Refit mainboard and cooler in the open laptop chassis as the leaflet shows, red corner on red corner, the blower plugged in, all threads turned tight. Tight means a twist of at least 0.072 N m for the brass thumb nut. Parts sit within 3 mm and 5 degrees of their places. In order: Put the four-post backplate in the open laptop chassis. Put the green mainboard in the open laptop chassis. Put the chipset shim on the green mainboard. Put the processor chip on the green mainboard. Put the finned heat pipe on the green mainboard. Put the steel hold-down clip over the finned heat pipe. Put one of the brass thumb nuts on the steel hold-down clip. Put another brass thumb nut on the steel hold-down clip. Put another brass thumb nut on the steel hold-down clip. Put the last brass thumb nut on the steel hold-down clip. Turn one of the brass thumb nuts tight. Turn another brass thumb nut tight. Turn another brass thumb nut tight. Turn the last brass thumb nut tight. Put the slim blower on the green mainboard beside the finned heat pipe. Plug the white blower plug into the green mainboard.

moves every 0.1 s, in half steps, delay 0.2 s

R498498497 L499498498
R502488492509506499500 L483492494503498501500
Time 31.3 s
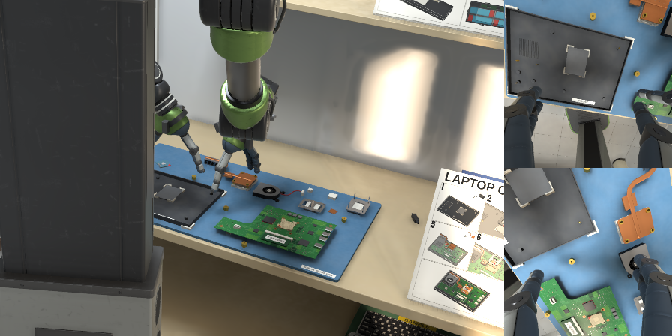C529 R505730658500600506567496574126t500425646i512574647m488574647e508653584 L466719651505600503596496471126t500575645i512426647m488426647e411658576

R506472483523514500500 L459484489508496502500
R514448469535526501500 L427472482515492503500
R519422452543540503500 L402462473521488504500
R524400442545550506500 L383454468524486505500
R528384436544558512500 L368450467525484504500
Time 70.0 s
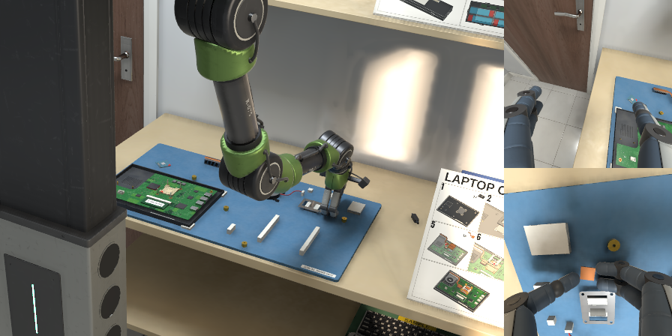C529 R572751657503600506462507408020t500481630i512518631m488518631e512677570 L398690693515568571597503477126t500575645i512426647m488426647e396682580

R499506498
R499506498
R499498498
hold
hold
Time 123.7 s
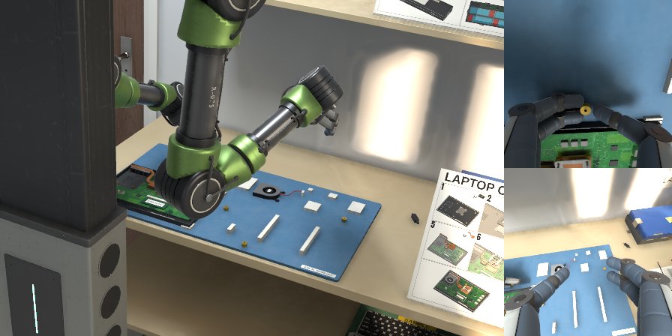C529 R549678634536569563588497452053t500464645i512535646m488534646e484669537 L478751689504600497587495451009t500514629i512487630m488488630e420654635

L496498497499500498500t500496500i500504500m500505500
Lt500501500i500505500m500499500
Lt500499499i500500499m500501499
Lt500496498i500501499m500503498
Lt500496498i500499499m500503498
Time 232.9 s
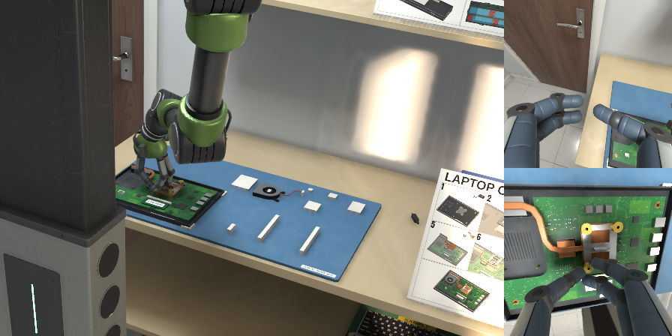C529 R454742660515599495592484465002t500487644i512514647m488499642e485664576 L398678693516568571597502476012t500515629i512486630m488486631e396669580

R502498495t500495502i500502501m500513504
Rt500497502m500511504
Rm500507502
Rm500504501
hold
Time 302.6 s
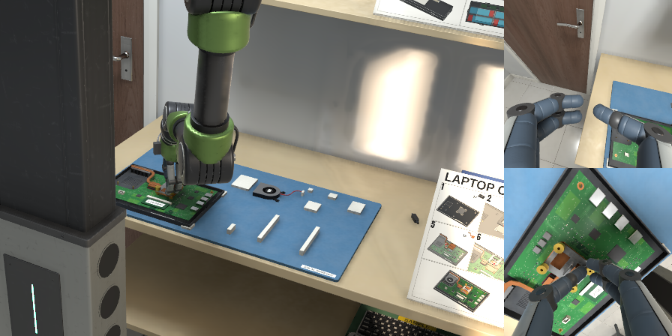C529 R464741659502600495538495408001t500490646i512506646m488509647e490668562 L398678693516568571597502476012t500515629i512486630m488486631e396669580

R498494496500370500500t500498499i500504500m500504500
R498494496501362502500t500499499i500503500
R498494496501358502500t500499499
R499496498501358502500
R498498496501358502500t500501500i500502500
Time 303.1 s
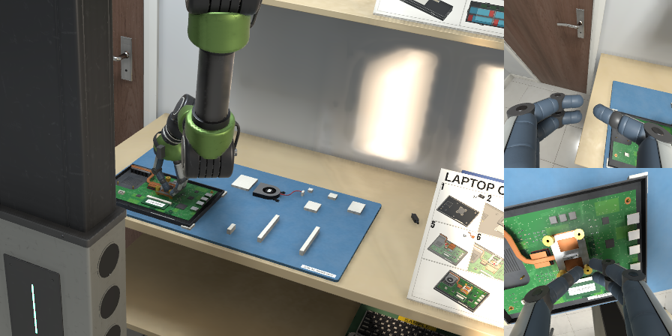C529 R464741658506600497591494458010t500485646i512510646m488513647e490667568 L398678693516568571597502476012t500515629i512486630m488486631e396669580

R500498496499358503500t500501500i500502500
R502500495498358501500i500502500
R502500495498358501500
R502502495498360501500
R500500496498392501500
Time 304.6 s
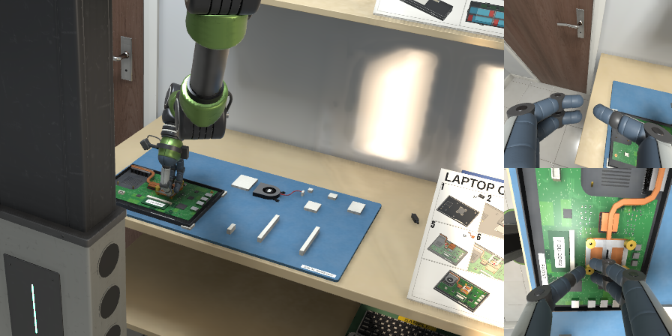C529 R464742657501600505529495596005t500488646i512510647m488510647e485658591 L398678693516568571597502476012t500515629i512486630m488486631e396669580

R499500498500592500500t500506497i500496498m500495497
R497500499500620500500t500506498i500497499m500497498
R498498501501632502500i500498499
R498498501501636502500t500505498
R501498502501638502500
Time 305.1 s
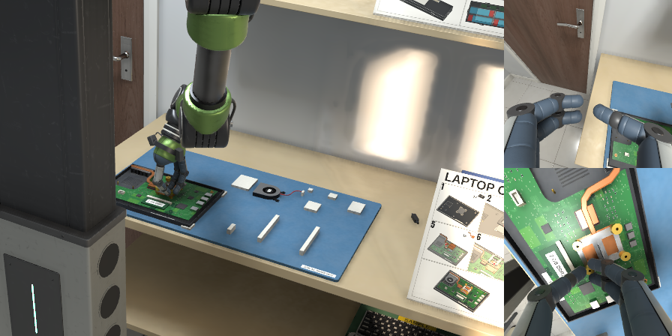C529 R464742657504600504574494567002t500489645i512508646m488508646e487660586 L398678693516568571597502476012t500515629i512486630m488486631e396669580

R501500502501638502500i500498499m500497499
R502500504501638502500t500506498i500497499m500496498
R504500503501638502500
R504498500500636500500
R504498500502632499500m500494498
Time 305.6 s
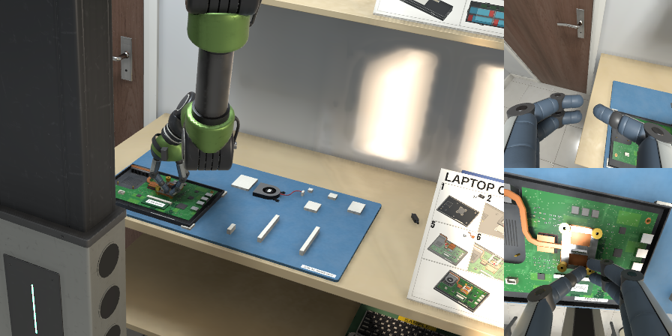C529 R464742658505600498596495474001t500490645i512506645m488509647e490666572 L397678693516568571597502476012t500515629i512486630m488486631e396669580

R504500498502624499500i500501500
R502500499504594500500
R502500499503554501500
hold
Rt500503499i500501501m500494498
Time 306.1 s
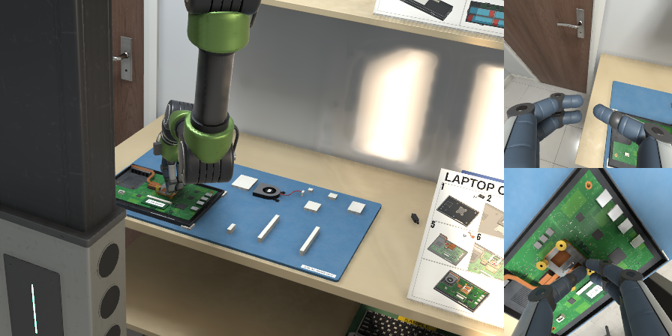C529 R464741659502600495543495410000t500490645i512506645m488509647e490668563 L398678693516568571597502476012t500515629i512486630m488486631e396669580

hold
hold
Rt500503498m500494497
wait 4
Rt500502500m500497499
Rt500501500i500501500m500499500
Rt500499500m500501500
R499498498t500497500i500503500m500502500
Rt500496500i500505501m500504500
Rt500496500
Rt500498500i500505501m500503500
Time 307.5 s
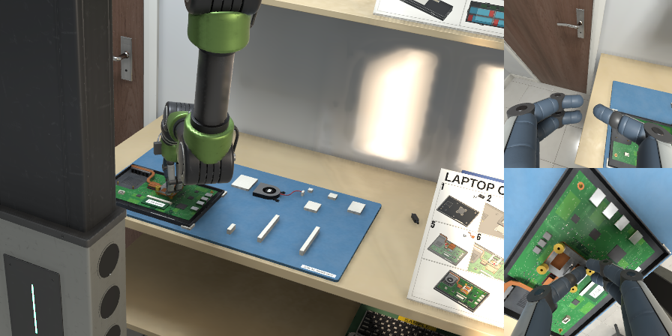C529 R464742659501600495538495408003t500488645i512506645m488511647e490668563 L398678693516568571597502476012t500515629i512486630m488486631e396669580

Ri500504500
Ri500504500
Ri500501500
R501498497500486500500i500502501m500501500
R499496494500448500500t500499500i500502501
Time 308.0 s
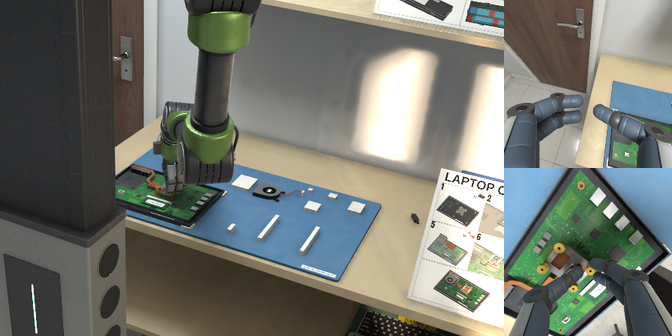C529 R464741659501600495538495408011t500485645i512512645m488515647e490668563 L398678693516568571597502476012t500515629i512486630m488486631e396669580

R500492491499410498500i500502501
R497488490498380496500
R498488492498362496500i500501500
R499490494497354495500i500501500
R499494494499350494500
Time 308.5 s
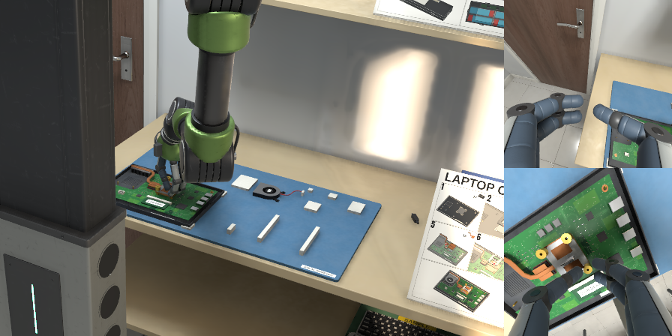C529 R464741658505600495572493431014t500484645i512514646m488515647e490668565 L398678693516568571597502476012t500515629i512486630m488486631e396669580

R503498492502350490500
R505502493502356487500
R505504493502394490500
R502508495500442496500
R501510497
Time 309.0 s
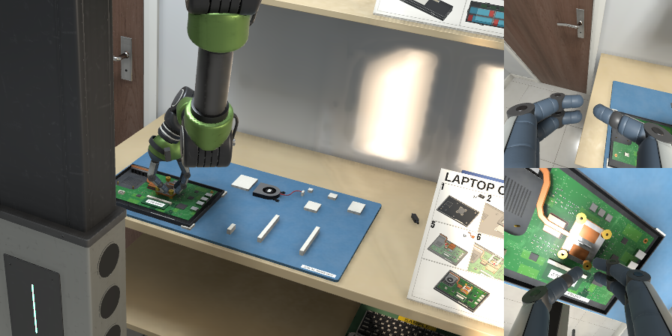C529 R465740657513599505595486530014t500484645i512515646m488515647e489665575 L398678693516568571597502476012t500515629i512486630m488486631e396669580

R501512497
hold
R501504497500500500500
R501500497
hold
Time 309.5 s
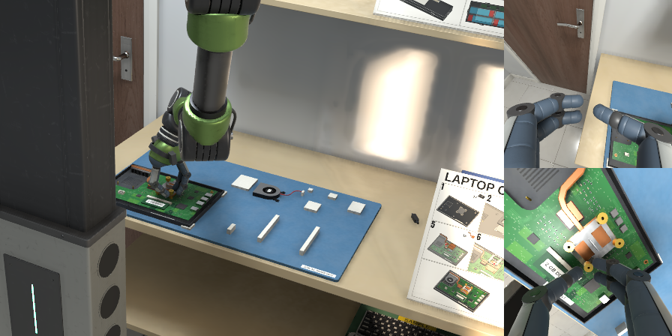C529 R465742656513599508584485553014t500484645i512515646m488515647e488664578 L398678693516568571597502476012t500515629i512486630m488486631e396669580

hold
Rt500504500i500495500m500494499
R502498499
Rt500504500i500495500
Rt500504500i500501500m500495500
Rt500499500m500496500
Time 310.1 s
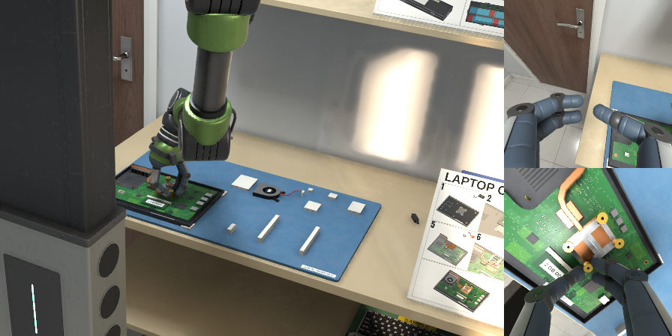C529 R465742656513599508584485553008t500487645i512513647m488511646e488664578 L398678693516568571597502476012t500515629i512486630m488486631e396669580

Rt500499500m500496500
Rt500501499i500498499m500500499
Rt500511496i500491497m500494497
Rt500519491i500484494m500489494
Rt500522489i500481492m500485493
Rt500521488i500480491m500488494
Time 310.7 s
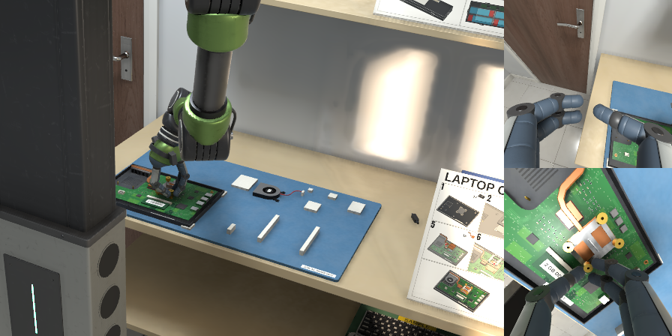C529 R465742656513599508584485553004t500488645i512513647m488506645e488664578 L398678693516568571597502476012t500515629i512486630m488486631e396669580

Rt500522487i500477489m500489494
R502498499500506500500t500525485i500474487m500488493
R502498499500518500500
R502498499500530500500
R502498499502538499500t500524486
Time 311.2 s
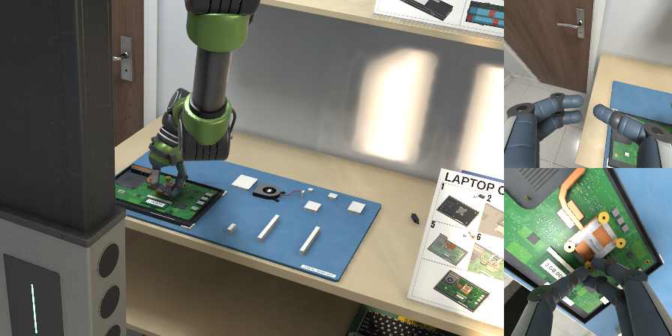C529 R465743656513599508584485552000t500492643i512513647m488497642e488664578 L397678693516568571597502476012t500515629i512486630m488486631e396669580

R502498499502540499500
R500498500500542500500
R500498500500542500500
R502498499500542500500
R502498499502540499500
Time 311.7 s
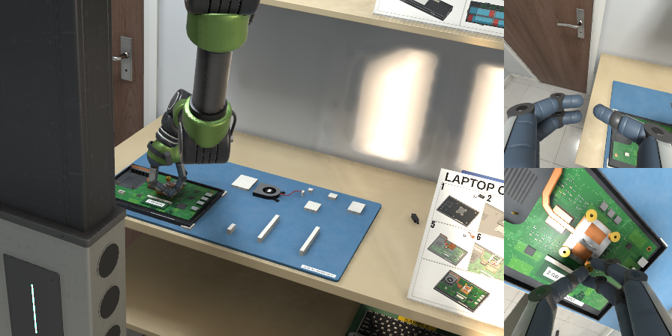C529 R464743656515599505594484530000t500492643i512512647m488497641e488665576 L397678693516568571597502476012t500515629i512486630m488486631e396669580

R502498499502540499500
R502498499500540500500
R500498500500542500500
R501498502501534502500
R501496502503522501500i500473486
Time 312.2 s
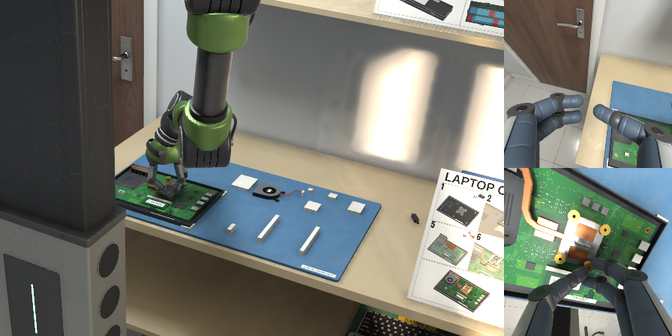C529 R464743656516599500599484502000t500492643i512513647m488497641e488665574 L398678693516568571597502476012t500515629i512486630m488486631e396669580

hold
hold
hold
R501498497500500500500
hold
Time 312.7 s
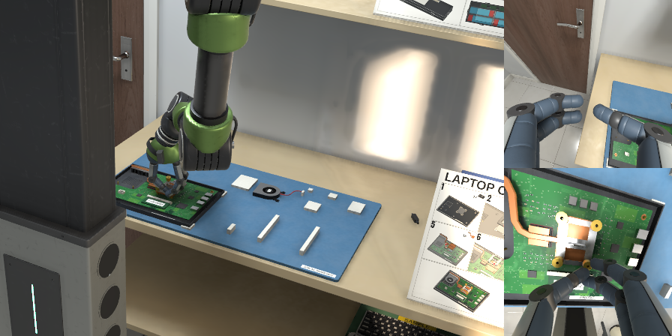C529 R464743656515599498598485487000t500494643i512511646m488497642e489666572 L398678693516568571597502476012t500515629i512486630m488486631e396669580

hold
R500498500
hold
R501498497
Rt500521487i500474485m500488493
Rt500520487m500489493
Rt500522485i500475486
R500498500t500516490i500481491m500492495
R497496504500498500500t500501499i500496499m500498499
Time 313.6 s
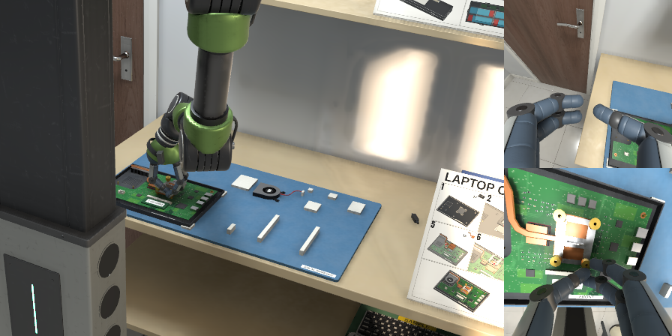C529 R464743655515599497598484487000t500495642i512510646m488498642e489666572 L398678693516568571597502476012t500515629i512486630m488486631e396669580

R494494505500494500500t500489504i500506502m500502501
R493494504502490499500t500488504i500507502m500504501
R493496504503488501500t500486504i500508501m500505501
R496498502503490501500t500483505i500508501m500515503
Rt500482505m500518505
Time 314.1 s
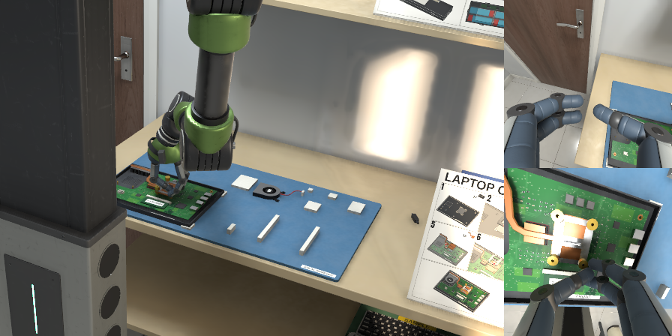C529 R465742655516599498598484490000t500499639i512510646m488499641e489666572 L398678693516568571597502476012t500515629i512486630m488486631e396669580

Rt500482506m500520506
Rt500483506
R501500497t500494502
Rt500499501m500502501
hold
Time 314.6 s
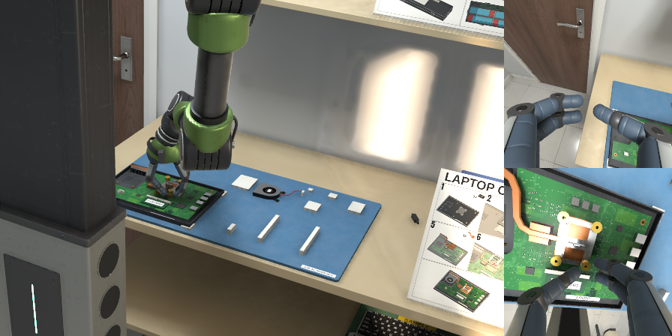C529 R464742656515599499599485494021t500479645i512517646m488518646e489666572 L398678693516569571597502476012t500515629i512486630m488486631e396669580

Rt500502500m500499500
hold
hold
R501498502500476500500t500502500i500499500m500497500
R501496502497452499500t500502499i500498499m500497499
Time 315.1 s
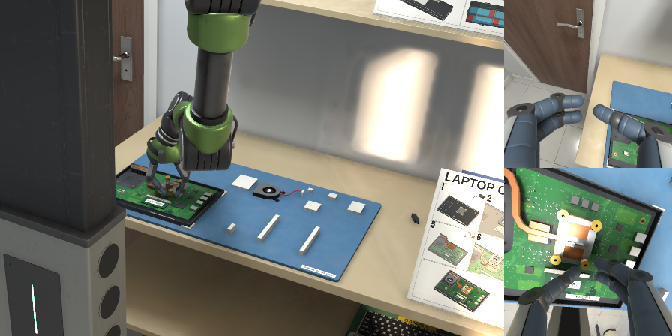C529 R464742656515599499599485494021t500480645i512517646m488519647e489666572 L398678693516568571597502476012t500515629i512486630m488486631e396669580

R503496501497432499500t500508497i500493497m500492497
R504496498498426501500t500501500i500499500m500498499
R504500498500426500500t500506499i500495499m500495499
R504502498500430500500t500498502i500503502m500502502
R501502497500450500500t500502500i500498500m500499500
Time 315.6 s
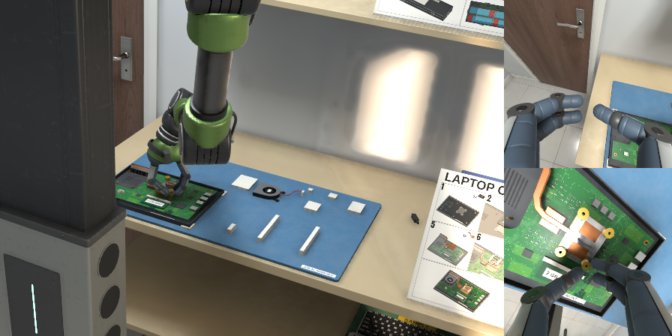C529 R465742656515599504594484531012t500485644i512513645m488513645e488665576 L398678693516568571597502476012t500515629i512486630m488486631e396669580

R501502497t500497501i500503501m500503501
Rt500498501
R501500497500498500500
hold
hold
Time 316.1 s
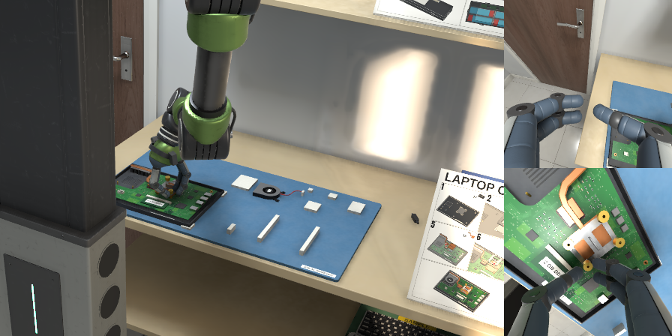C529 R465742656513599508582484555014t500484645i512515646m488515646e488664579 L398678693516568571597502476012t500515629i512486630m488486631e396669580

R500498500t500504500i500496500m500496500
R499498503t500505500
Rt500505500i500495500m500495500
Rt500505500i500495500m500495500
Rt500500499i500500499m500495500
Ri500501500m500495500
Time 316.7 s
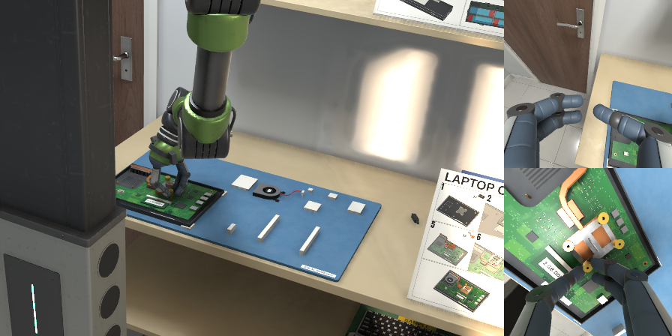C529 R465742657513599508582484555008t500487646i512512647m488511646e487663580 L398678693516568571597502476012t500515629i512486630m488486631e396669580

Rt500499499m500495500
Rt500512496i500490497m500493497
Rt500523489i500481492m500486492
Rt500530482i500475488m500481488
Rt500528483i500475487m500485491
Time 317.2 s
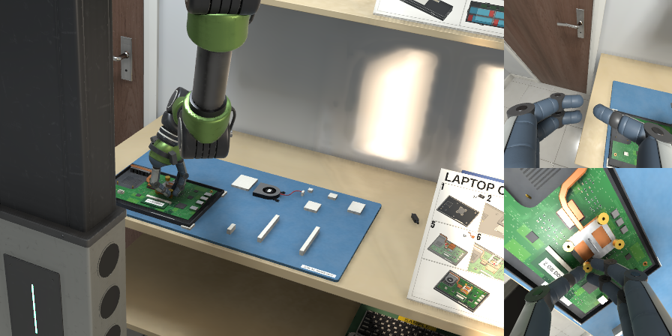C529 R465742657513599508582484555002t500489645i512512647m488503645e487663580 L398678693516568571597502476012t500515629i512486630m488486631e396669580

Rt500526484m500489493
Rt500525485i500474486
hold
hold
R502498499501510502500
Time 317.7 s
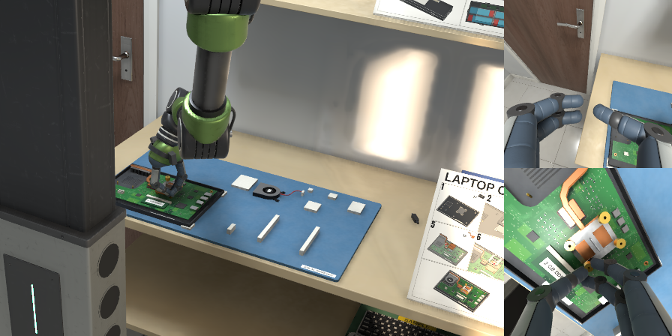C529 R465742657513599508582484555000t500492643i512512647m488496641e487663580 L398678693516568571597502476012t500515629i512486630m488486631e396669580

R500498500501522502500
R500498500500530500500
R500498500500530500500
R500498500500522500500
hold
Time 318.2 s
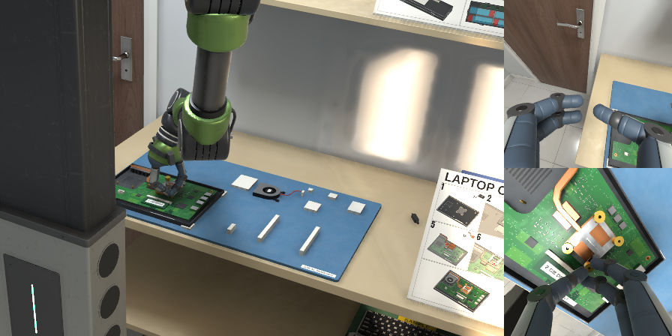C529 R464743657514599507588485545000t500492643i512512646m488496641e488664579 L398678693516568571597502476012t500515629i512486630m488486631e396669580

hold
hold
hold
R502498499500512500500
R502498499500522500500
R500498500500530500500
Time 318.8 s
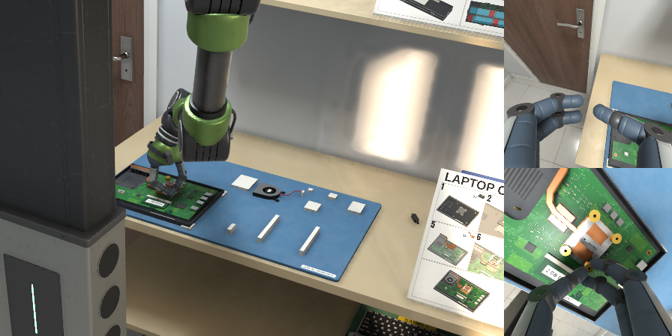C529 R464743657514599506591485539000t500492643i512512646m488496641e488664578 L398678693516568571597502476012t500515629i512486630m488486631e396669580

R500498500500530500500
R500498500501522502500
hold
Rt500524486i500474486
R502498499502502499500
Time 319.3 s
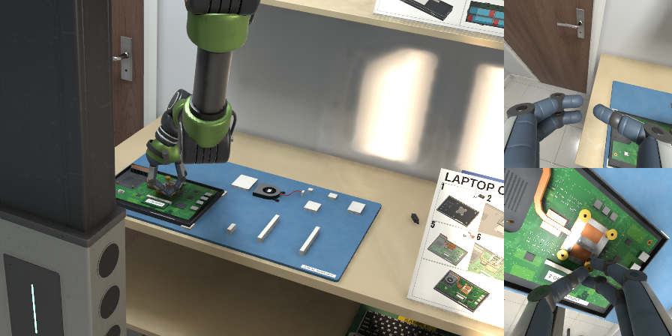C529 R464743657515599503596485522000t500492643i512512646m488496641e488664577 L398678693516568571597502476012t500515629i512486630m488486631e396669580

hold
hold
R502496499500502500500
hold
hold
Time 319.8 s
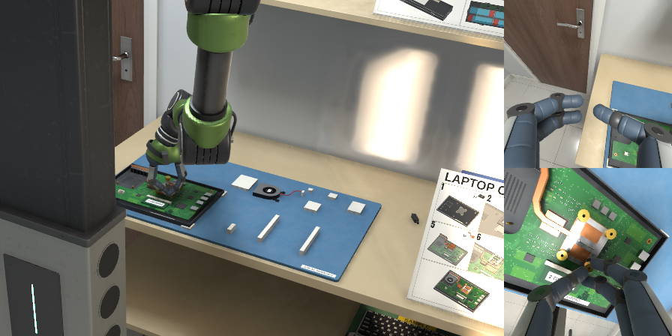C529 R464743657515599503596484521000t500492643i512512646m488496641e488665576 L398678693516568571597502476012t500515629i512486630m488486631e396669580

R502498499
R502498499500506500500
R502498499500516500500
R500498500500526500500
R500498500500530500500
R500498500500528500500
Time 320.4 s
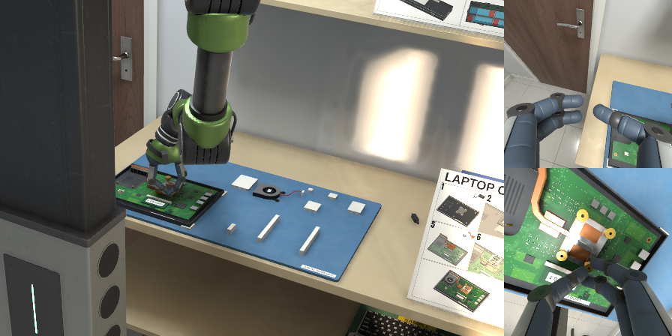C529 R464743657515599502597485518000t500492643i512512646m488496641e488665576 L398678693516568571597502476012t500515629i512486630m488486631e396669580

hold
hold
hold
R502498499503502501500
hold
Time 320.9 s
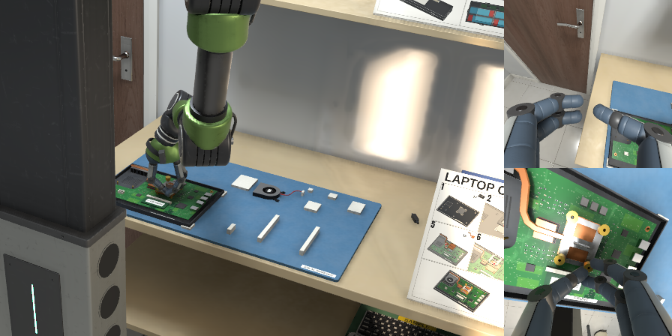C529 R464743657516599499599484503000t500492643i512511646m488496641e488665575 L398678693516568571597502476012t500515629i512486630m488486631e396669580

hold
hold
R502496499500512500500
R500496500500522500500
R500498500500532500500
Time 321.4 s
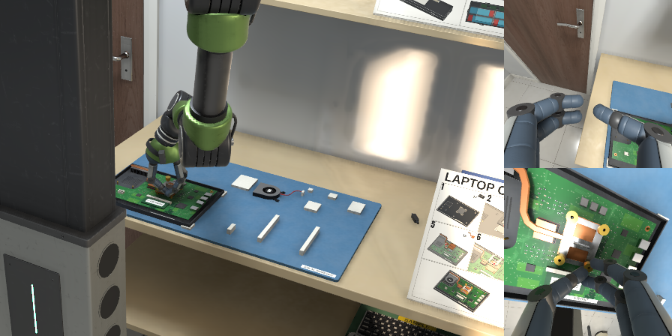C529 R464743657515599500599485502000t500492643i512511646m488496641e488665574 L398678693516568571597502476012t500515629i512486630m488486631e396669580

R500498500502532499500
R501496502503524501500
R501496502t500524487i500473485
hold
hold
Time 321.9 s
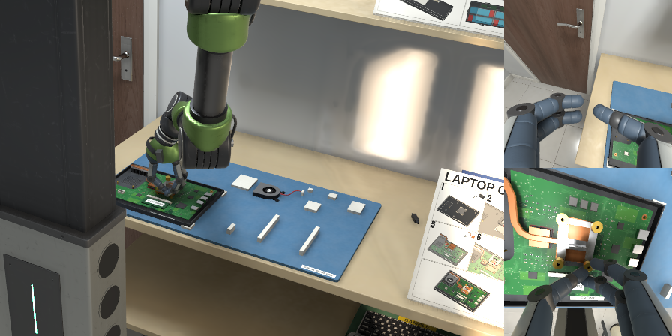C529 R463743656515599497598484485000t500492643i512512646m488496641e488666573 L398678693516568571597502476012t500515629i512486630m488486631e396669580

R501496502502512499500
R499496503502522499500
R499496503502530499500
R500496504502532499500
hold
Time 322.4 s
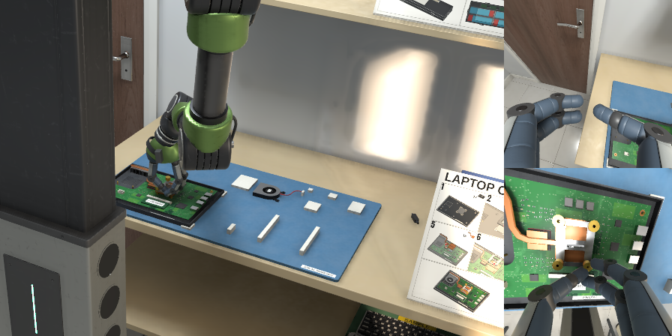C529 R463743656515599496596485479000t500492644i512512646m488496641e488666572 L398678693516568571597502476012t500515629i512486630m488486631e396669580

R500498504502512499500
hold
hold
hold
R502500499500500500500
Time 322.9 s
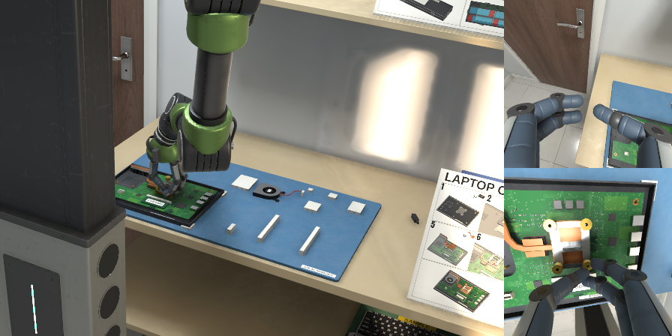C529 R463743656514599493592484465000t500493643i512511646m488497641e488666571 L398678693516568571597502476012t500515629i512486630m488486631e396669580

hold
Rt500521488i500472485
R500498500
R501498497
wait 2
Rt500520488m500491494
hold
